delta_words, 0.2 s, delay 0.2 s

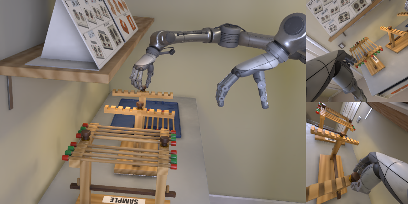R -15 447 1598, 0 100 0, -69 0 -72, 31, tips 15 27 134, 25 75 136, 7 75 135, -11 75 132. L 269 294 950, 0 100 0, 100 0 -6, 104, tips 9 10 133, 25 -112 135, 6 -113 135, -11 -113 131. Base. Camera 755, 2 31 95, 100 -6 0

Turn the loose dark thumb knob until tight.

R right 1 down 1 near 2 ccw 8 open 1t500500500i500500500m500500500r500500500 L near 1 tipaway 0 B500500500
